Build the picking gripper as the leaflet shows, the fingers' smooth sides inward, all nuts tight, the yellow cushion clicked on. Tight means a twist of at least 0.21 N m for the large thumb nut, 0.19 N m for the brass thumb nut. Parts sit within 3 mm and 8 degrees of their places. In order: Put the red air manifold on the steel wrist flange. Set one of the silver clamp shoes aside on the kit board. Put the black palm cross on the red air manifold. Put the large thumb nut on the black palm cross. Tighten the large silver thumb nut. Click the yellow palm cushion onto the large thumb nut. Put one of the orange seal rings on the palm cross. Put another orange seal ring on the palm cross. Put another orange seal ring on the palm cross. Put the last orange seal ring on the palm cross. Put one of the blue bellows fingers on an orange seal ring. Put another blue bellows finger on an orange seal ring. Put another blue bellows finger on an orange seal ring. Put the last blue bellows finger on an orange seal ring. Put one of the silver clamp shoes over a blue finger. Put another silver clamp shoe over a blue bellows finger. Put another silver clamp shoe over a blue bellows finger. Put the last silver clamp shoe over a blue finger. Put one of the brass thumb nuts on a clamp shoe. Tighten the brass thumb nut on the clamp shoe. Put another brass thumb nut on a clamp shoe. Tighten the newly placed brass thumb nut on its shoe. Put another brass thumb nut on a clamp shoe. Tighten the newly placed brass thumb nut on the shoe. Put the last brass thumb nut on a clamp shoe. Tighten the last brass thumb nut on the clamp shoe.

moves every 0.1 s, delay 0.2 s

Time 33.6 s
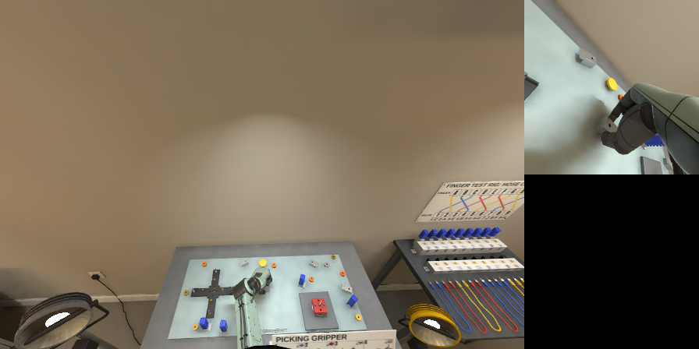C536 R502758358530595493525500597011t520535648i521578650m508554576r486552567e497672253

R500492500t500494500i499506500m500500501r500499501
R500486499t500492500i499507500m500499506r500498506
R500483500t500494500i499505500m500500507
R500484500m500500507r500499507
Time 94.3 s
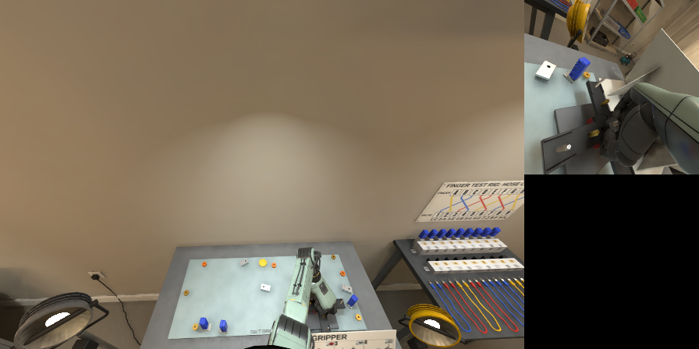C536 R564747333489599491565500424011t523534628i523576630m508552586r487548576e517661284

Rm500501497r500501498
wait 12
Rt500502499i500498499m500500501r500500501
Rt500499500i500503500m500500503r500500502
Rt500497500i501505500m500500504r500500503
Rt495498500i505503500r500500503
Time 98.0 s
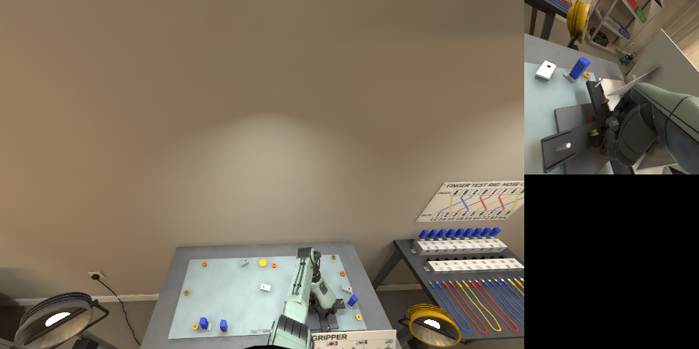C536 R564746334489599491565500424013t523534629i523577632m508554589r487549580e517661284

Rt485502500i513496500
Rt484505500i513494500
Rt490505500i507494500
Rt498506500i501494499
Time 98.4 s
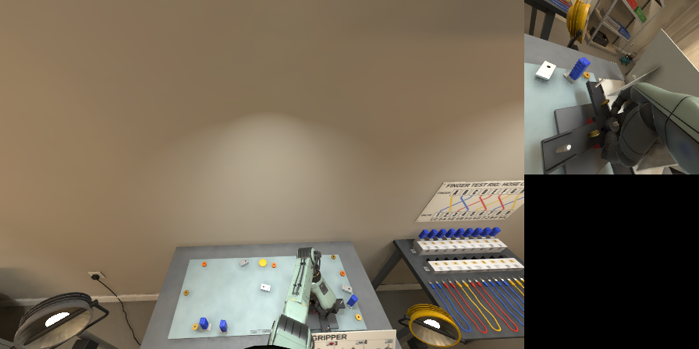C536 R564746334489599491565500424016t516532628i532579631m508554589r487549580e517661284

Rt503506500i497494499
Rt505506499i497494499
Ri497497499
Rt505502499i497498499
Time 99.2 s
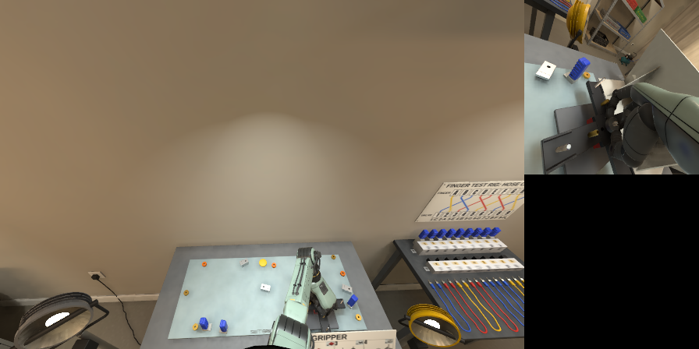C536 R564746334489599491565500424005t510538629i535571631m508554589r487549580e517661284

R501500500t509501499i493497498
Rt508502499i495496498
Rt506502498
Rt504497499i499501499
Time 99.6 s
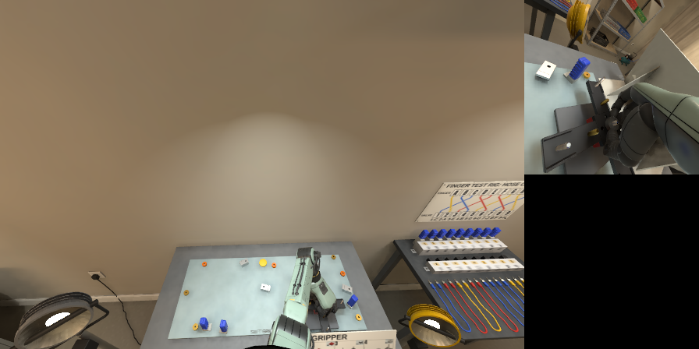C536 R564746334490599491566500424010t519536629i527576632m508554589r487549580e517661284

Rt503496499i499504499
Rt500496500
Rt494499500i505502500
Rt487501500i512498500
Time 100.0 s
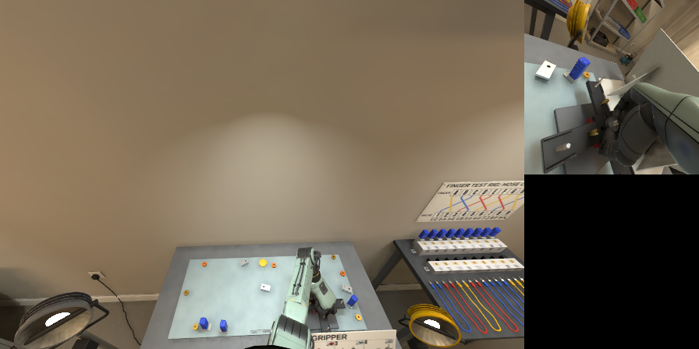C536 R564746334490599491565500424014t524533628i523578631m508554589r487549580e517661284

Rt484504500i515494500
Rt488505500i510494500
Rt495505500i503494499
Rt501506500i498494499
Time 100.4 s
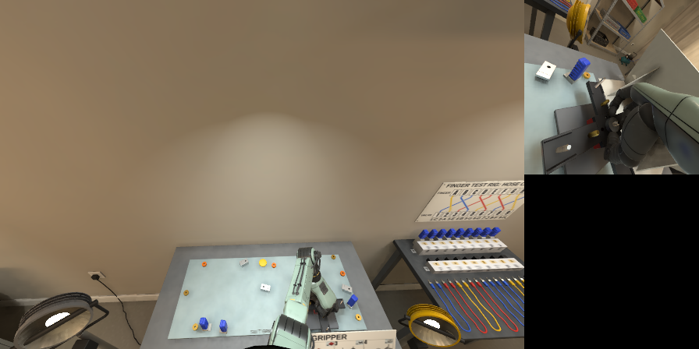C536 R564746334489599491565500424014t512533628i535578631m508554589r487549580e517661284

Rt504507499i496493498
Rt505504499
Ri497498499
Rt505502499i496499499
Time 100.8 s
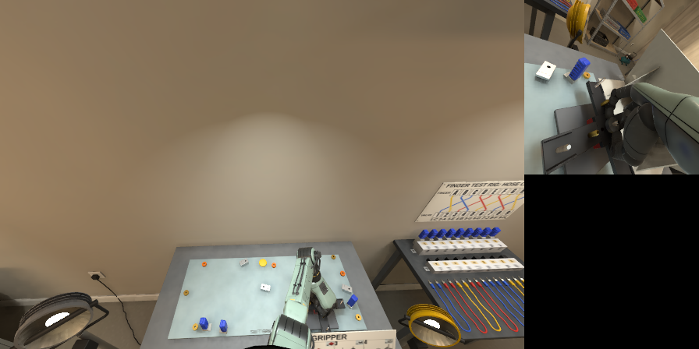C536 R564746334489599491565500424004t508539629i537570630m508554589r487549580e517661284

Rt507501499i495499499
Rt509501499i494499499
Rt509500499i493499499
Rt510501498i493498498
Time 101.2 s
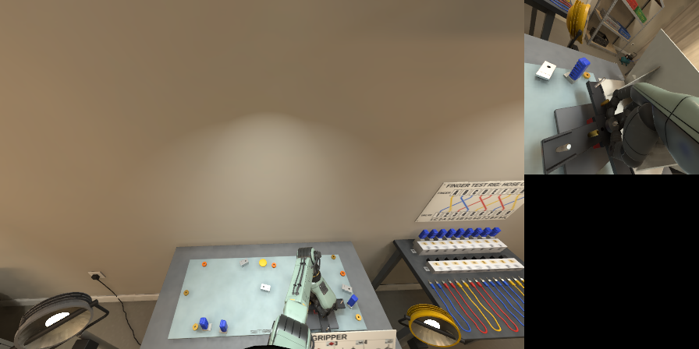C536 R564746334489599491565500424006t511538629i534572631m508554589r487549580e517661284

Rt509501498i494496498
Rt508502498
Rt504497499i499499499
Rt503496500i500502499
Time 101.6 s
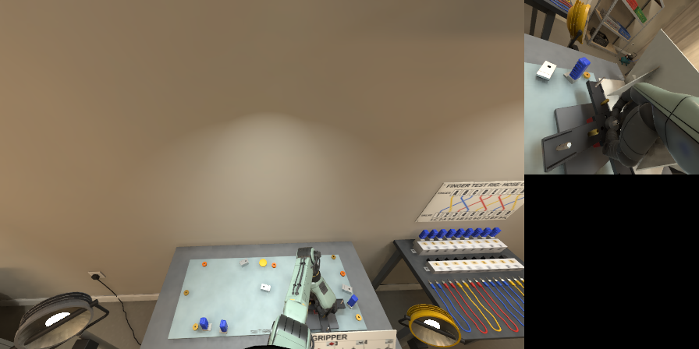C536 R564746334490599491566500424010t520536629i525577632m508554589r487549580e517661284

Rt501496500i500504499
Rt497498500i503503499
Rt490500500i509500500
Rt484503500i513496500
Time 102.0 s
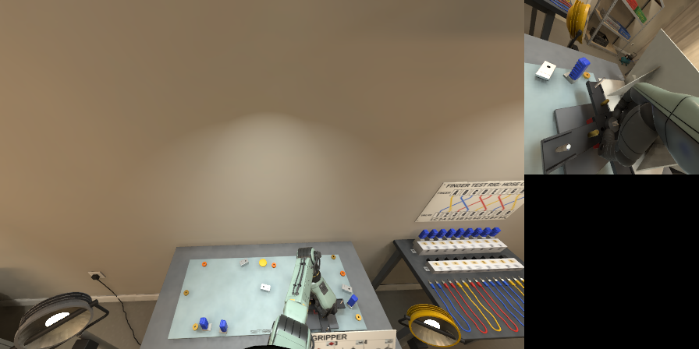C536 R564746334489599491565500424015t525532629i523579631m508554589r487549580e517661284

Rt485505500i512494500
Rt492505500i506494500
Rt499506499i500494499
Rt504507499i497493499
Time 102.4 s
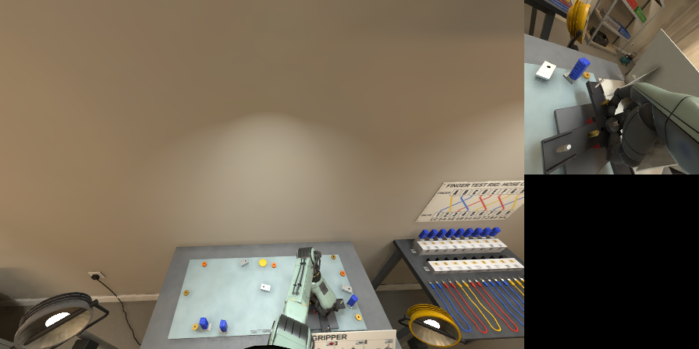C536 R564746334489599491565500424012t509534629i537576631m508554589r487549580e517661284

Rt505505500i497494499
Ri497497499
Rt505502499i496498499
Rt506501499i495499499
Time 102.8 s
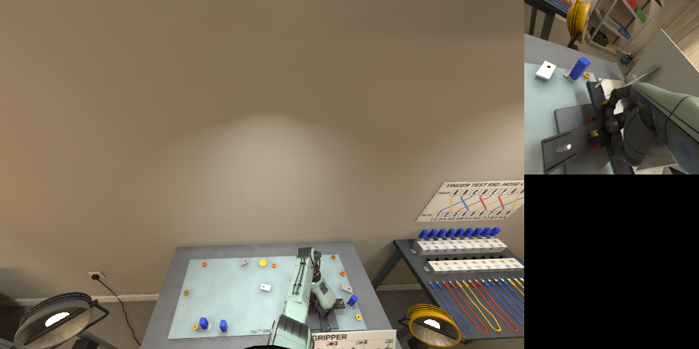C536 R564746334489599491565500424004t508539629i537570631m508554589r487549580e517661284

Rt508501498i494499498
Rt509501498i493499498
Rt510501498i493498498
Rt510501498i494497498
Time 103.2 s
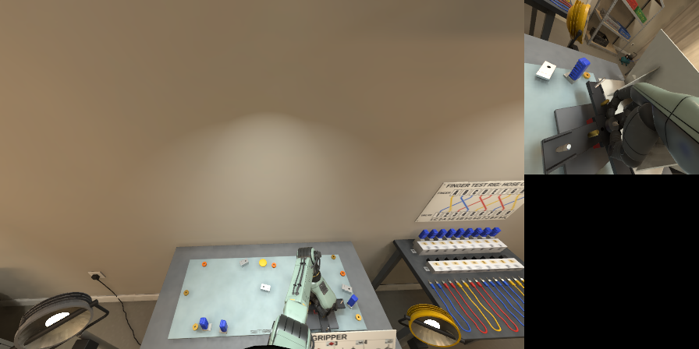C536 R564746334489599491565500424007t512537629i533573631m508554589r487549580e517661284

Rt508501498
Rt505498499i498499499
Rt503497500i499501499
Rt502496500i499503499
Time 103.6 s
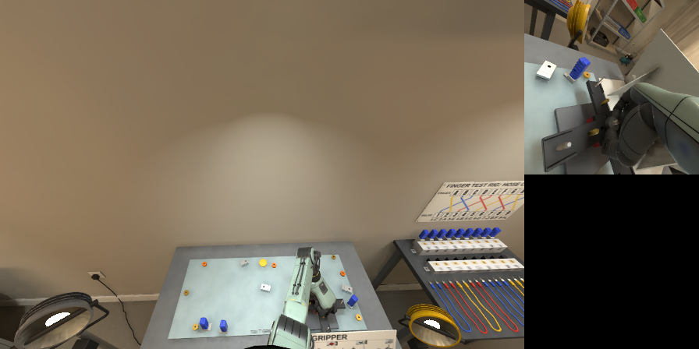C536 R564746334489599491566500424011t522536629i524577632m508554589r487549580e517661284

Rt499497500i501503500
Rt492499500i506501500
Rt486501500i513497500
Rt484504500i514494500
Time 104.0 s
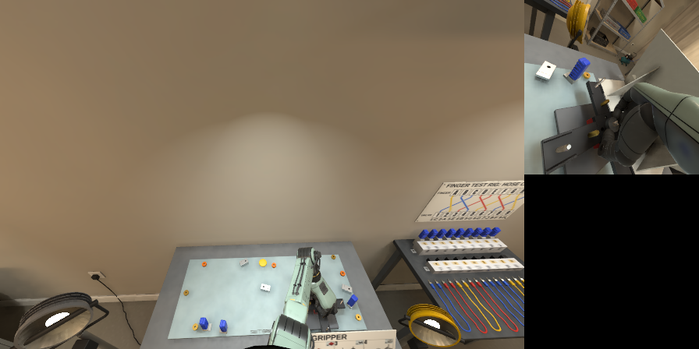C536 R564746334489599491565500424016t524531629i523580631m508554589r487549580e517661284

Rt489505500
Rt497506499i502494499
Rt503507499i498494499
Rt504507499i496493498
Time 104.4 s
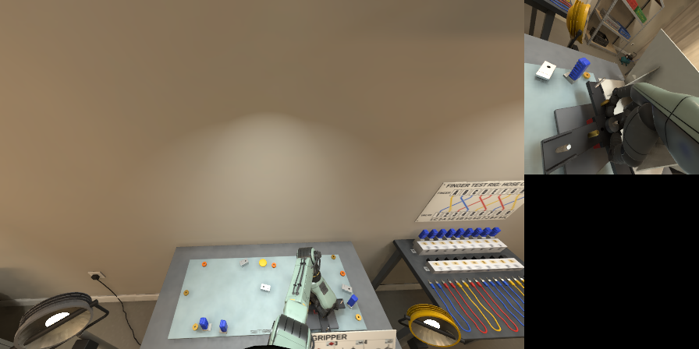C536 R564746334489599491565500424011t507535629i539575631m508554589r487549580e517661284

Rt504504500i497496499
Rt505502499i497498499
Rt506501499i496499499
Rt507501499i494499499
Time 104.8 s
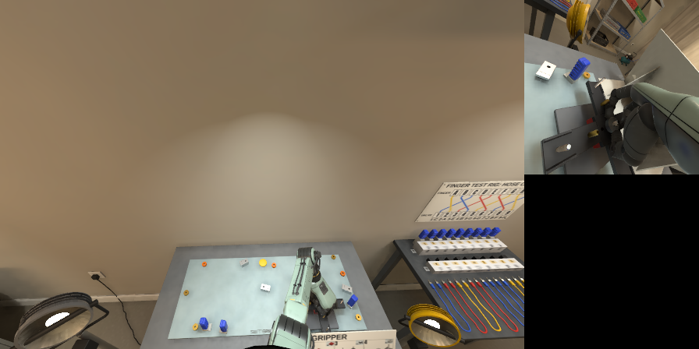C536 R564746334489599491565500424004t508539629i537570631m508554589r487549580e517661284

Rt508500499i493499498
Rt510500499i493499498
Rt510501499i493497498
Rt509501498i495496498
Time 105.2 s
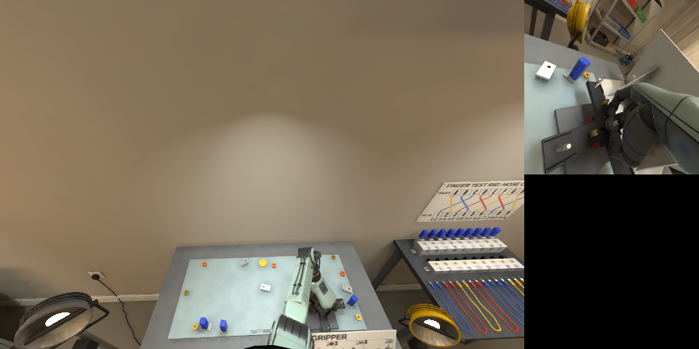C536 R564746334489599491565500424007t513537629i532574632m508554589r487549580e517661284

Rt507502498
Rt504498499i499500499
Rt502496500i499503499
Rt501496500
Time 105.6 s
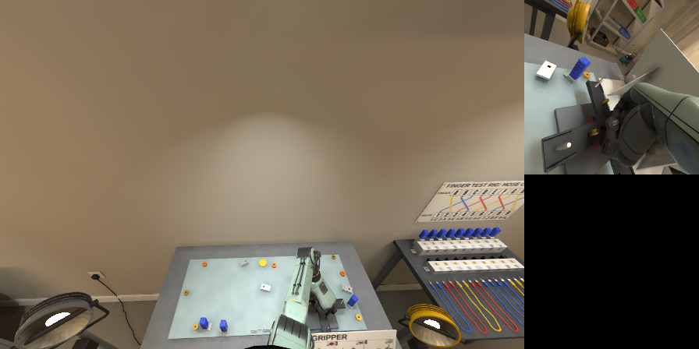C536 R564746334489599491566500424011t523535629i524577632m508554589r487549580e517661284

Rt495498500i504502500
Rt488500500i510499500
Rt484503500i515495500
Rt486505500i511494500
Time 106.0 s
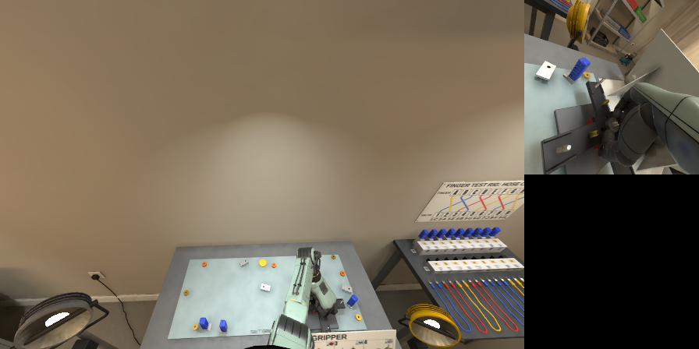C536 R564746334489599491565500424017t523531629i524580631m508554589r487549580e517661284

Rt494506500i505494500
Rt501506500i499494499
Rt505507499i497493498
Rt505504499i497495498
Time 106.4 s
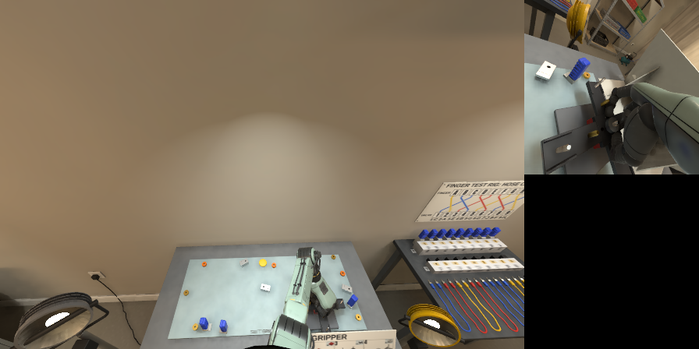C536 R564746334489599491565500424009t506536629i539574631m508554589r487549580e517661284

Ri497497499
Rt505502499i496498499
Rt507501499i495499499
Rt508501499i494499499
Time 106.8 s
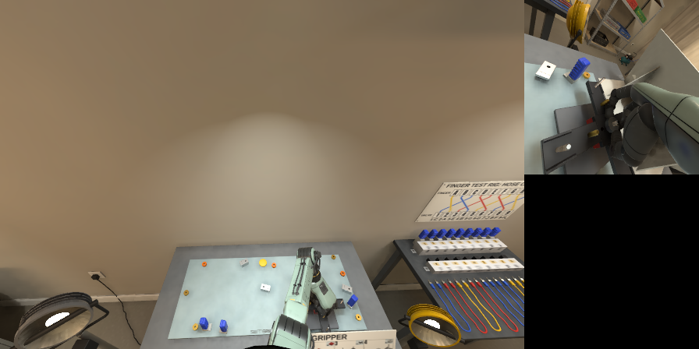C536 R564746334489599491565500424004t509539629i537570631m508554589r487549580e517661284

Rt509501498i493499498
Rt510501498i493498498
Rt509501498i493497498
Rt508501498
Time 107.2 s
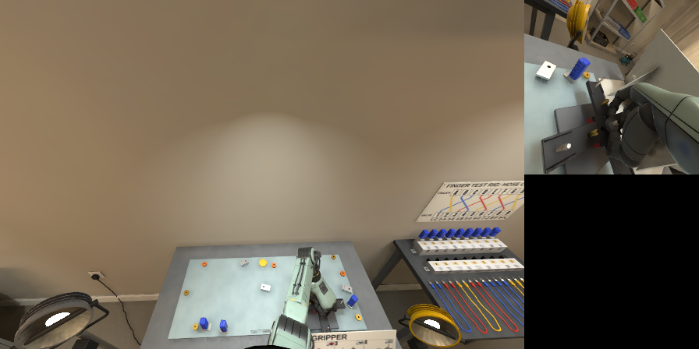C536 R564746334490599491565500424008t514537629i531575632m508554589r487549580e517661284

Rt505497499i498499499
Rt503497500i500501499
Rt502496500i500503499
Rt498498500i502503500
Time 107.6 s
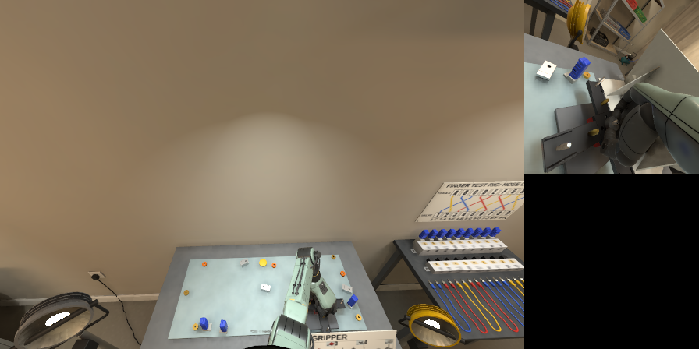C536 R564746334490599491566500424012t523535629i523577632m508554589r487549580e517661284

Rt491499500i508501500
Rt485502500i513497500
Rt485504500i513494500
Rt491505500i507494500
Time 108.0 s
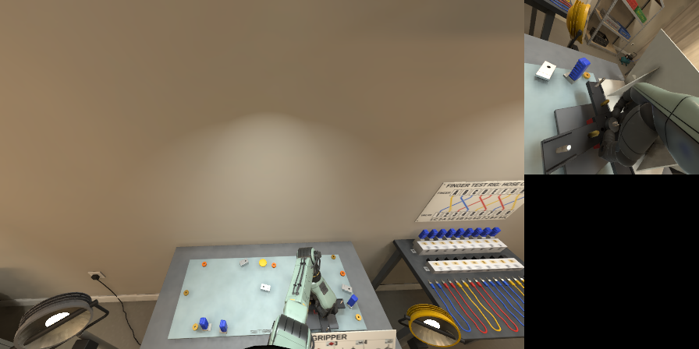C536 R564746334489599491565500424017t521531629i527580631m508554589r487549580e517661284

Rt498506499i501494499
Rt503507499i497493498
Rt504506499i496494498
Rt504504499
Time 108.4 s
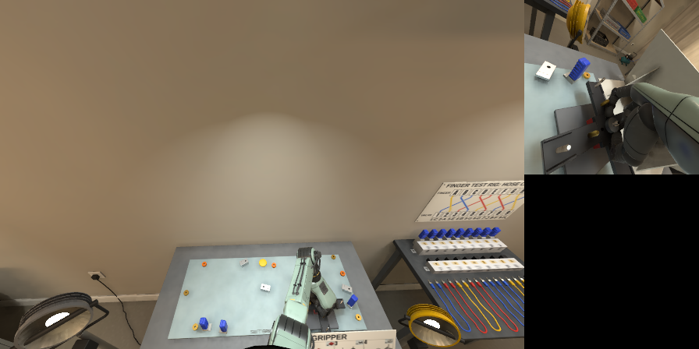C536 R564746334489599491565500424008t507536629i539573631m508554589r487549580e517661284

Rt505502499i497498499
Rt506501499i496499499
Rt507501499i494499499
Rt508500499i493499499
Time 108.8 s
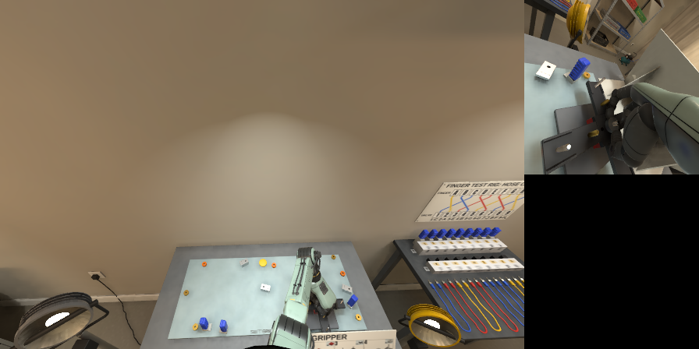C536 R564746334489599491565500424005t510538628i536571631m508554589r487549580e517661284

Rt510500499i493498499
Rt510501498i494497498
Rt509502498i496496498
Ri498495498
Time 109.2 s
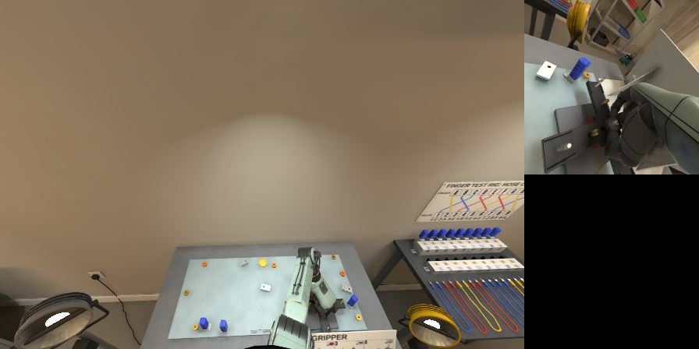C536 R564746334490599491565500424010t517536629i528576632m508554589r487549580e517661284

Rt503497500i498500499
Rt502496500i499503499
Rt501496500
Rt494498500i505502500
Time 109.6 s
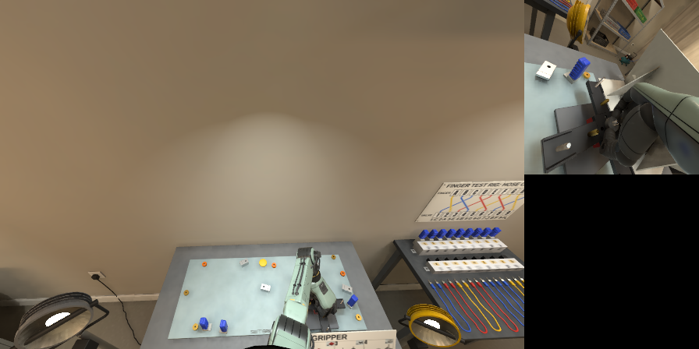C536 R564746334490599491565500424013t524534629i523577632m508554589r487549580e517661284

Rt487501500i511498500
Rt484504500i515495500
Rt488505500i510494500
Rt495506499i503494499
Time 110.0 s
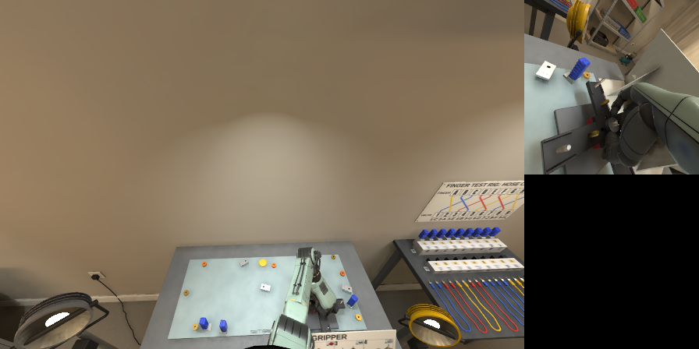C536 R564746334489599491565500424015t515532629i532579631m508554589r487549580e517661284

Rt501506499i498494499
Rt505507499i497494498
Rt505504500i497496499
hold
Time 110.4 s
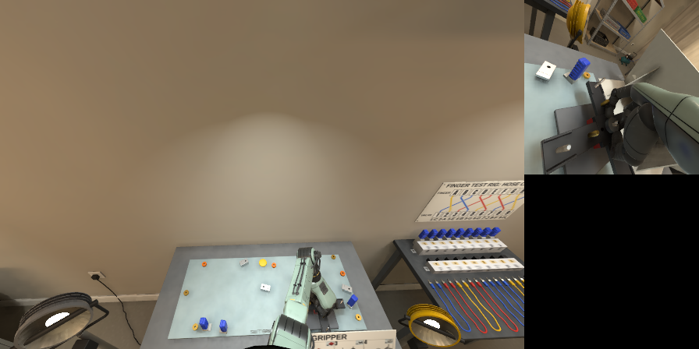C536 R564746334489599491565500424005t507539628i537571631m508554589r487549580e517661284

Rt505501499i496498499
Rt507501499i495499499
Rt509500499i494499499
Rt510500498i493499498
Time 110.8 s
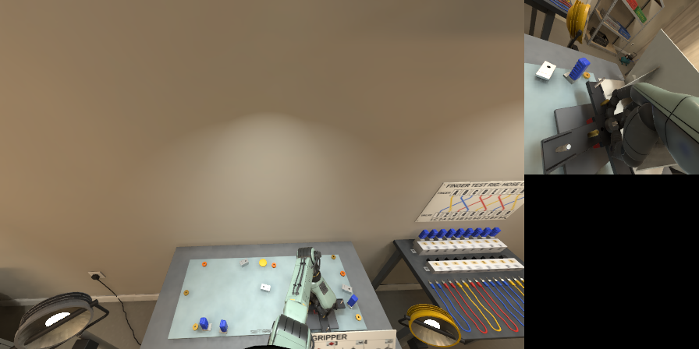C536 R564746334489599491565500424005t510538629i535572631m508554589r487549580e517661284

Rt510501498i493498498
Rt509501499i494496498
Rt507502499
Rt504498499i498499499
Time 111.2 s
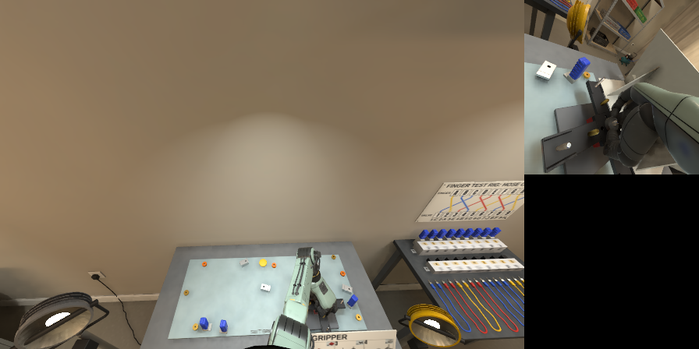C536 R564746334490599491566500424010t519536629i526577632m508554589r487549580e517661284

Rt503497499i499502499
Rt502496499i500504499
Rt497498500i503503500
Rt490500500i509500500
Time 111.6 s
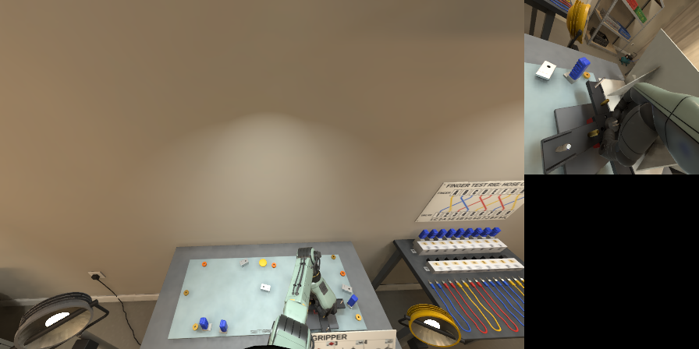C536 R564746334489599491565500424014t524533628i523578631m508554589r487549580e517661284

Rt484502501i513496500
Rt485504500i512494500
Rt492505500i506494500
Rt499506499i500494499
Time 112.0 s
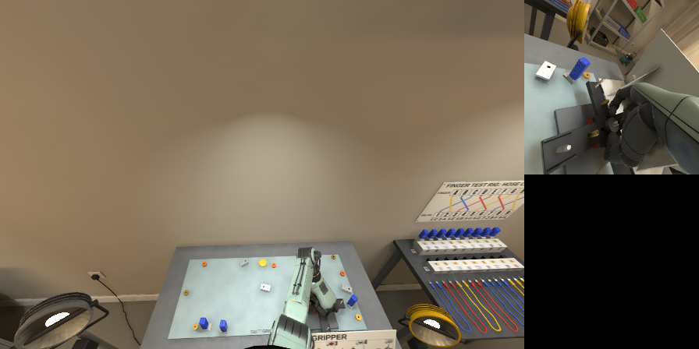C536 R564746334489599491565500424014t511532629i535578631m508554589r487549580e517661284

Rt504507499i497493498
Rt505505499
Ri497497499
Rt505502499
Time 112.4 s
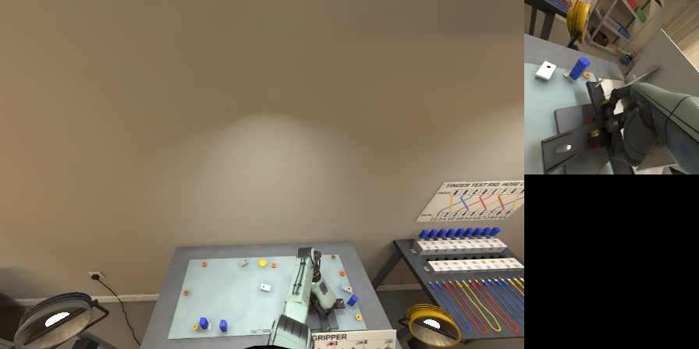C536 R564746334489599491565500424004t508539628i537570630m508554589r487549580e517661284

Rt506501499i495499499
Rt508501499i494499498
Rt509500499i493499498
Rt510500499i493498498
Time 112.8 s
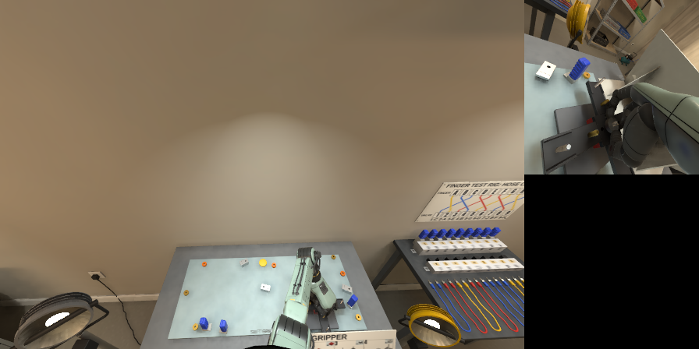C536 R564746334489599491565500424006t511538629i534572631m508554589r487549580e517661284

Rt509501498i493497498
Rt508501498
Rt505498499i498499499
Rt503497500i499501500
